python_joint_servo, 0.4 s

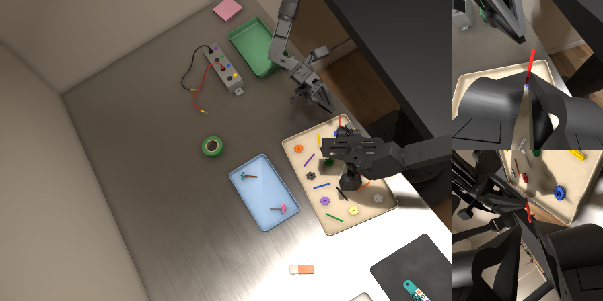R joints 41 45 73 -106 -64 -15, 379 37 99, -36 83 -43, 9 -43 -90, 18. L joints 31 26 108 76 50 37, 383 99 75, -10 -80 -59, -90 33 -30, 3. Camera 639 571 1188, 3 -45 -89, -90 38 -23
right.servo_j([0.712, 0.786, 1.280, -1.856, -1.116, -0.267])
right.gripper.move(0.018)
left.servo_j([0.544, 0.456, 1.887, 1.322, 0.867, 0.652])
left.gripper.move(0.003)

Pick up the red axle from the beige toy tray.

right.servo_j([0.731, 0.804, 1.202, -1.968, -1.130, -0.115])
left.servo_j([0.535, 0.527, 1.728, 1.155, 1.030, 0.625])
left.gripper.move(0.000)
